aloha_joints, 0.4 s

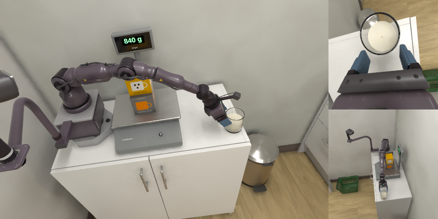R joints 17 75 9 45 -1 29 -11, 649 -137 83, 52 -2 -85, -8 -100 -3, 75. Camera 407 -750 758, -2 73 -68, 99 -10 -13
[0.296, 1.314, 0.152, 0.791, -0.021, 0.505, -0.198, 0.80]

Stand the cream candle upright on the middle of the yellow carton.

[0.294, 1.303, 0.151, 0.790, -0.021, 0.517, -0.196, 1.00]
